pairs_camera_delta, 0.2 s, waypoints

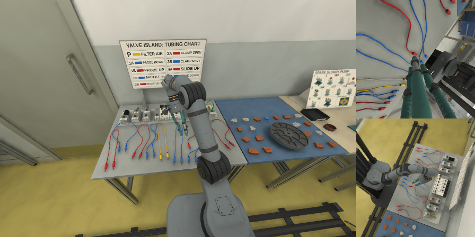R 39 85 706, 28 94 21, 95 -25 -16, 28. Base. Head -5 44. Camera 632, 0 -72 -69

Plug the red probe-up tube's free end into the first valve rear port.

position x=+10 y=+19 z=-1 rotation rx=-5.3 ry=+5.5 rz=+1.7
